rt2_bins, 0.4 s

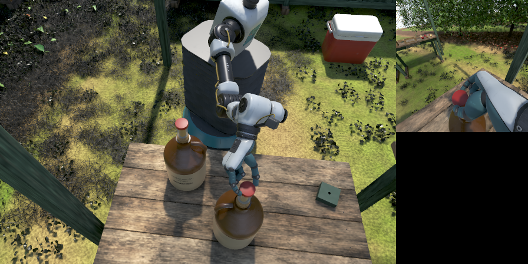R 587 -685 411, 65 -20 -73, -31 -95 -1, 24, tips 15 20 124, 15 75 125, 6 45 63, -10 43 56, -22 42 51. Base. Camera 693 -997 1125, -39 42 -82, 75 67 -1

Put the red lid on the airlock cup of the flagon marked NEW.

0 128 128 120 128 128 128 230 128 128 128 128 128 128 128 128 128 128 128 128 128 128 128 128 128 128
